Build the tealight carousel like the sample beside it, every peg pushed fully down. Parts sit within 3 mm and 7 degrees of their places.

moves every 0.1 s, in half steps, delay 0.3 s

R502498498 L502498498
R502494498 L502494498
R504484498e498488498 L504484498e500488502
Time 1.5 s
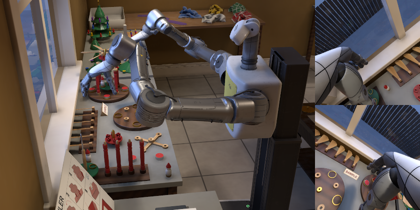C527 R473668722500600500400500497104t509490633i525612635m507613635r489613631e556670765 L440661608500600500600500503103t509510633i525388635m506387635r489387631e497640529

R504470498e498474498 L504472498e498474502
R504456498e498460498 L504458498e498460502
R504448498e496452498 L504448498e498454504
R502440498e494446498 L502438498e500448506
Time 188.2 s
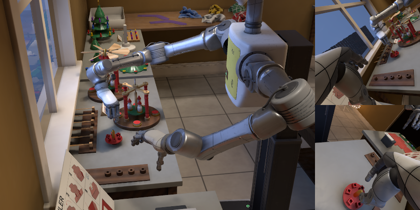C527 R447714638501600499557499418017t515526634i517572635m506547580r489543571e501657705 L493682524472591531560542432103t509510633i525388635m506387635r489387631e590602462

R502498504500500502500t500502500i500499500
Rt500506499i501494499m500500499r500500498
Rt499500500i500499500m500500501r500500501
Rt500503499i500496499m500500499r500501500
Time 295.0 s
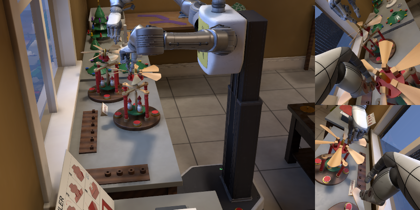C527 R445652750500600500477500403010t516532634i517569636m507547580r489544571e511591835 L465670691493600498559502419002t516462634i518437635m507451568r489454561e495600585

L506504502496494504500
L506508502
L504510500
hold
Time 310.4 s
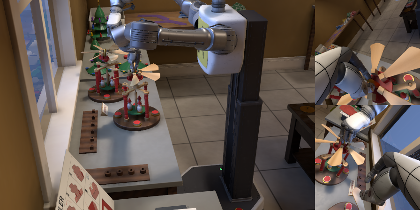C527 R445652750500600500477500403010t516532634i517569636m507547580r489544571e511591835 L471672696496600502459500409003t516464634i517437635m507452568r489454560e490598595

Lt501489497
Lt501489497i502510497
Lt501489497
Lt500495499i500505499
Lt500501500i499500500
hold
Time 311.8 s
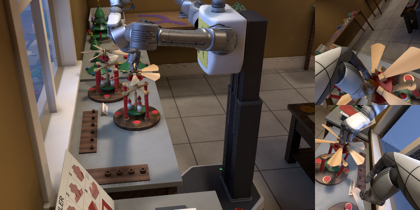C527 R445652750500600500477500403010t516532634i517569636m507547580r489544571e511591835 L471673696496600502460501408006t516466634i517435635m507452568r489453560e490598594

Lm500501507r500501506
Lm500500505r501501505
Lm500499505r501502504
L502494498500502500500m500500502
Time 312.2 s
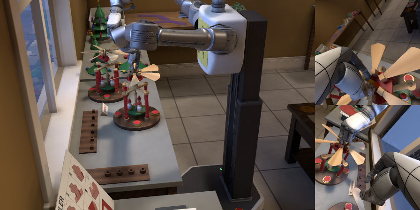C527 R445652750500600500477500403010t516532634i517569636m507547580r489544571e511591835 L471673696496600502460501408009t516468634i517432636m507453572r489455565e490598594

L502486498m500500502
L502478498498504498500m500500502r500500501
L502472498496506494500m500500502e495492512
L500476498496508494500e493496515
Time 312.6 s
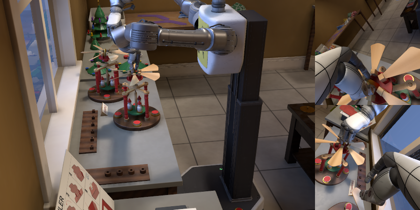C527 R445652750500600500477500403010t516532634i517569636m507547580r489544571e511591835 L471672696496600502459501409009t516468634i516431636m507453577r490457571e490598594

Le495500510
L502496498500502498500
hold
hold
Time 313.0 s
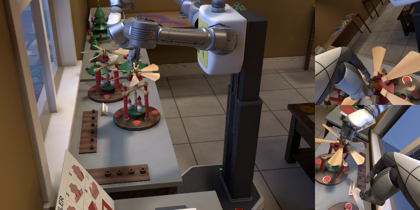C527 R445652750500600500477500403010t516532634i517569636m507547580r489544571e511591835 L470668695499600500456500410009t516468634i516431636m507453579r490457571e490596596

L504508496
L504518496
L502524496
L502520496
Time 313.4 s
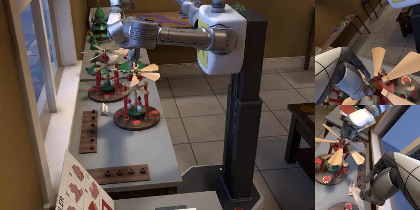C527 R445652750500600500477500403010t516532634i517569636m507547580r489544571e511591835 L470668695500600500455500411009t516468634i516431636m507453580r490457572e489597596

L502512496
hold
hold
hold
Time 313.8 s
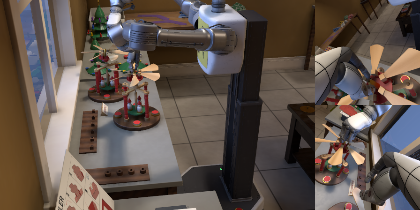C527 R445652750500600500477500403010t516532634i517569636m507547580r489544571e511591835 L470672695500600500455500411009t516468634i516431636m507453580r490457572e489599596

Lt501496500i501504500
Lt501494500i501506500
Li501506500
Lt501495500i501506500
Lt500496498i500505498r500500499
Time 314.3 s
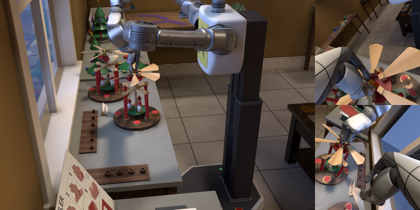C527 R445652750500600500477500403010t516532634i517569636m507547580r489544571e511591835 L470672695500600500455500411008t516467634i517432636m507453580r490457572e489599596

Lt501492497i501508497m500500498r500500497
Lt501488495i502511495m500500496
Lt501488496r500500497
L504498500500500502500t501488496m500500497r500500497
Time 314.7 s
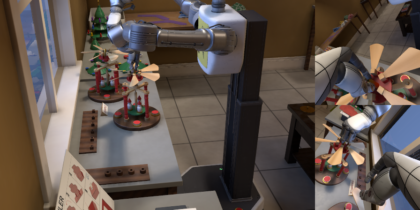C527 R445652750500600500477500403010t516532634i517569636m507547580r489544571e511591835 L470672695500600500455500411003t516464635i517436636m507453580r490457571e489599596

L506498504496498506500t501488497i501511497m500500497r500500497
L506498504496498506500t501489497m500500497r500500497
Lt501489497m500500497r500500497
L504498500t501489497m500500497r500499497
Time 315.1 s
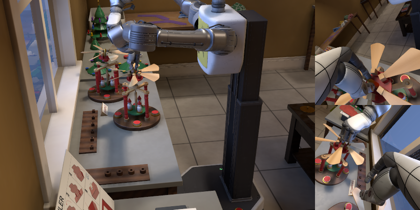C527 R445653750500600500477500403010t516532634i517569636m507547580r489544571e511591835 L470673695500600500455500411002t516463634i518437635m507453576r490457567e489599596

Lt501489497m500500497r500499497
Lt501488497i502511496m500500497
Lt501488496m500499497r500499498
L502500500500496500500t501488496
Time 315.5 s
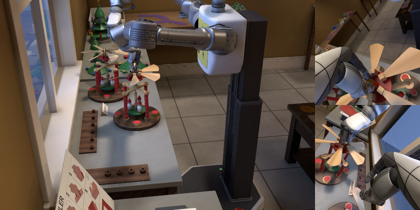C527 R445652750500600500477500403010t516532634i517569636m507547580r489544571e511591835 L471672696497600498456497410002t516463634i517437636m507453572r490456563e489598597

Lt501488496r499498499
Lt501489497
Lt501489497
Lt501489497
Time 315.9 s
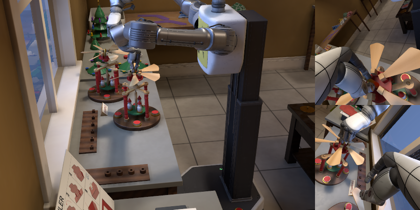C527 R445652750500600500477500403010t516532634i517569636m507547580r489544571e511591835 L471673696497600498457497410002t516463634i517437635m507452568r490455561e489597597

Lt501488496
L504500500498498500500t501488496
L504500500498496502500t501488496
Lt501489497
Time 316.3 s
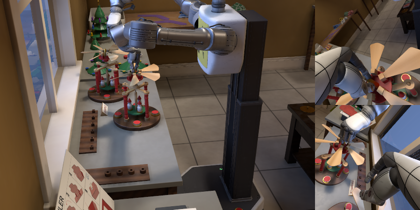C527 R445652750500600500477500403010t516532634i517569636m507547580r489544571e511591835 L471673696497600498458497409002t516463634i517437635m507452568r489453560e489597597

Lt501489497
Lt501489497
Lt501488496
Lt501488496
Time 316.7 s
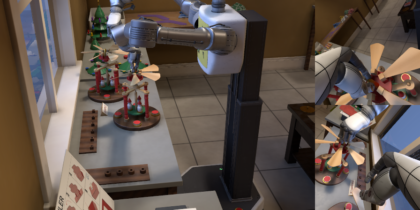C527 R445652750500600500477500403010t516532634i517569636m507547580r489544571e511591835 L471673696497600497459496409002t516463634i517437635m507452568r489453560e489596597

Lt501494498i501505498
Lt500501500i500501500
Li500499500
Lt500501500
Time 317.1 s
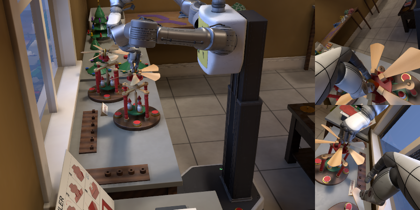C527 R445652750500600500477500403010t516532634i517569636m507547580r489544571e511591835 L471673696497600497459496409002t516463634i517437635m507452568r489453560e489596597

Li500499500
Lt500501500i500499500
Lt499504500i499496500
Lt499503500i499497500
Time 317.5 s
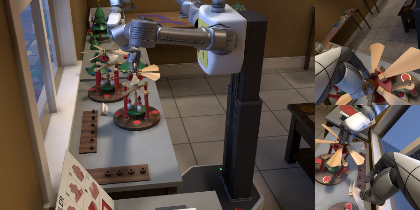C527 R445652750500600500477500403010t516532634i517569636m507547580r489544571e511591835 L471673696497600497459496409005t516465634i517435636m507452568r489453560e489596597

Lm500500502r500501503
Li500499500m500500505r500501506
Li500499500m500501504
Lm499501507r500501506
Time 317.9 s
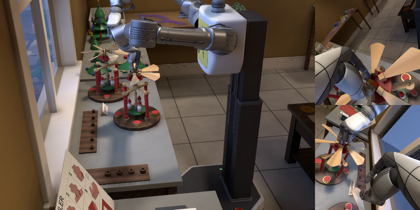C527 R445652750500600500477500403010t516532634i517569636m507547580r489544571e511591835 L471673696497600497459496409010t515468634i517432636m507452568r489453560e489596597

Lm499500505r501501505
Lm500499504r501502504
L504496498m500500502
L504490498m500500502e500492504
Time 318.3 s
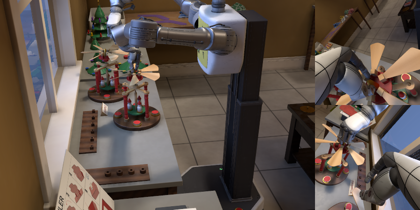C527 R445652750500600500477500403010t516532634i517569636m507547580r489544571e511591835 L471673696497600497459496409010t515468634i517431636m507453575r489455568e489596597

L502486498m500500502r500500501
L502482498502502498500m500500502
L502480496504506496500m500500502
L500480494504508494500
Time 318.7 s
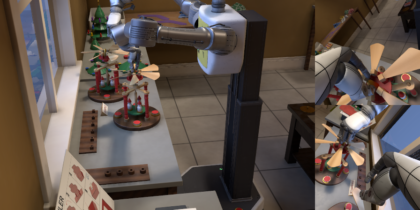C527 R445652750500600500477500403010t516532634i517569636m507547580r489544571e511591835 L471672696497600497459496409010t515468634i517431636m507453578r490457571e489595597

L500484494504506496500
hold
hold
hold
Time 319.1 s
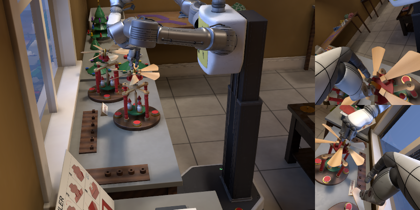C527 R445652750500600500477500403010t516532634i517569636m507547580r489544571e511591835 L471668695500600499456499410010t515468634i517431636m507453580r490457572e489596596

hold
L505484484t500501500i500498500
L506468468t499504500i499496500
L510460439e533484454
L512464417i500497500e544484441
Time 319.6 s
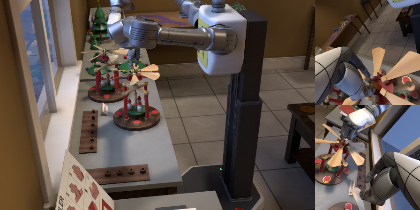C527 R445652750500600500477500403010t516532634i517569636m507547580r489544571e511591835 L471667695500600500455500411010t515468634i517431636m507453580r490457572e490596596

L513468401
L515474395
L513480393e561502432
L513482395e564498437
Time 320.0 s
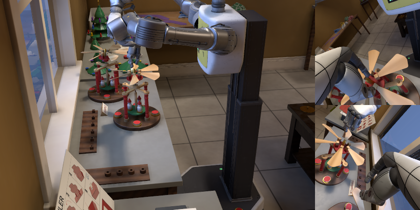C527 R445652750500600500477500403010t516532634i517569636m507547580r489544571e511591835 L472660682499600500455500411016t515472634i516427636m507453580r490457572e496593587

L513484395e564500443
L515486395e565502447
L515490397e563504454
L513494403e558502462
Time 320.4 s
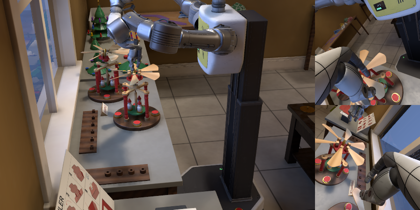C527 R445652750500600500477500403010t516532634i517569636m507547580r489544571e511591835 L475656661499600501455500410016t515472634i517426636m507453580r490457572e510593572

L511500421
L506502443
L504502472
hold
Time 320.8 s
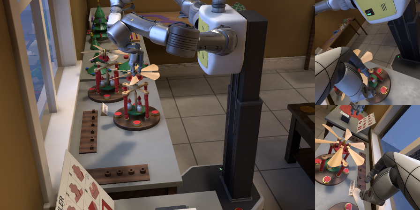C527 R445652750500600500477500403010t516532634i517569636m507547580r489544571e511591835 L477654641499600501455500411016t515472634i517426636m507453580r490457572e524593562

hold
hold
hold
hold
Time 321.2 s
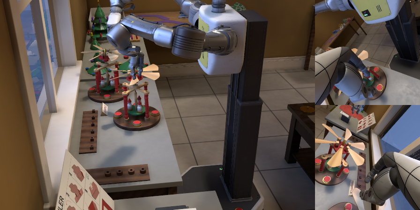C527 R445652750500600500477500403010t516532634i517569636m507547580r489544571e511591835 L478655636500600500455500411016t515472634i517426636m507453580r490457572e529593559

hold
hold
hold
hold
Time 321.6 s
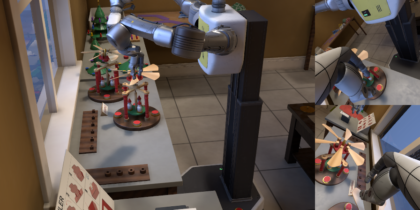C527 R445652750500600500477500403010t516532634i517569636m507547580r489544571e511591835 L478655636500600500455500411016t515472634i517426636m507453580r490457572e529593559

hold
hold
hold
hold
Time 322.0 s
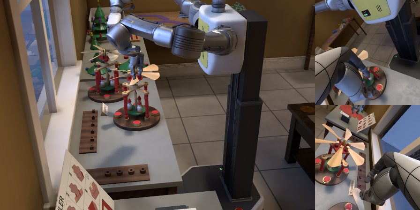C527 R445652750500600500477500403010t516532634i517569636m507547580r489544571e511591835 L478655636500600500455500411016t515472634i517426636m507453580r490457572e529593559

done
